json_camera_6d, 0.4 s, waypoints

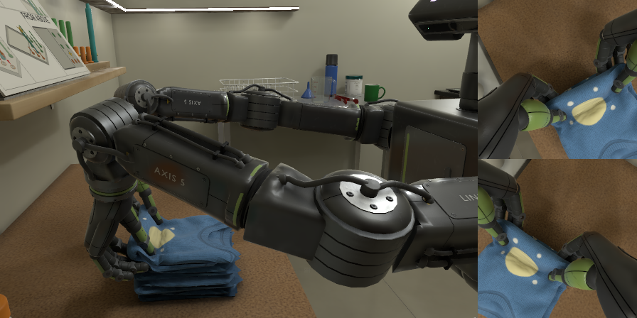R -153 109 676, 60 79 5, -79 61 -7, 3, tips 15 44 125, 21 63 126, 3 60 126, -13 54 121, -28 56 109. L -143 141 576, 52 65 55, 83 -53 -16, 2, tips 16 -45 125, 22 -63 126, 4 -61 127, -12 -53 122, -27 -70 109. Base. Camera 1187, -2 -96 -29
{"right": {"position": [-0.153, 0.109, 0.676], "rotation": [0.085, 0.002, -0.996, -0.792, 0.607, -0.066], "gripper": 0.003, "thumb": [0.015, 0.044, 0.125], "index": [0.021, 0.063, 0.126], "middle": [0.003, 0.060, 0.126], "ring": [-0.013, 0.054, 0.121], "little": [-0.028, 0.056, 0.109]}, "left": {"position": [-0.143, 0.141, 0.576], "rotation": [-0.194, -0.541, 0.818, 0.831, -0.533, -0.156], "gripper": 0.002, "thumb": [0.016, -0.045, 0.125], "index": [0.022, -0.063, 0.126], "middle": [0.004, -0.061, 0.127], "ring": [-0.012, -0.053, 0.122], "little": [-0.027, -0.070, 0.109]}, "base": [0.000, 0.000, 0.000]}

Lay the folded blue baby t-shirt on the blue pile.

{"right": {"position": [-0.154, 0.107, 0.676], "rotation": [0.084, 0.002, -0.996, -0.792, 0.606, -0.066], "gripper": 0.022, "thumb": [0.014, 0.024, 0.125], "index": [0.021, 0.073, 0.126], "middle": [0.004, 0.072, 0.125], "ring": [-0.013, 0.072, 0.122], "little": [-0.029, 0.073, 0.110]}, "left": {"position": [-0.145, 0.139, 0.575], "rotation": [-0.189, -0.544, 0.817, 0.841, -0.519, -0.151], "gripper": 0.018, "thumb": [0.016, -0.029, 0.125], "index": [0.021, -0.073, 0.126], "middle": [0.004, -0.072, 0.126], "ring": [-0.013, -0.074, 0.122], "little": [-0.027, -0.079, 0.109]}, "base": [0.000, 0.001, 0.000]}
